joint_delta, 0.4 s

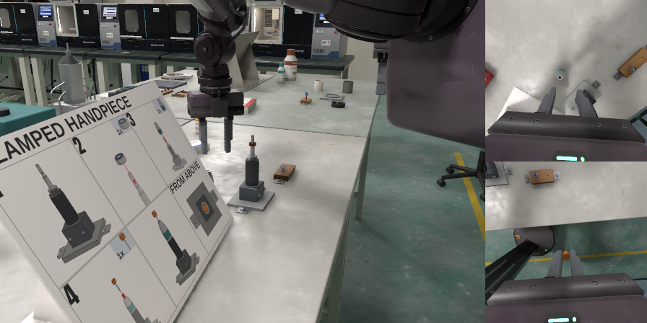R joints 134 56 -124 127 -80 21 122, 384 -237 217, -1 0 -100, 56 -83 0, 14. L joints 105 26 -118 90 -69 14 133, 522 128 108, 1 0 -100, -36 -93 0, 40. Torso joints 781. Base. Camera -209 601 395, 75 -56 -34, -60 -80 1

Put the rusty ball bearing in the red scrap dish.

R500500500499500500500486 L601512534653464549629500 B500500500
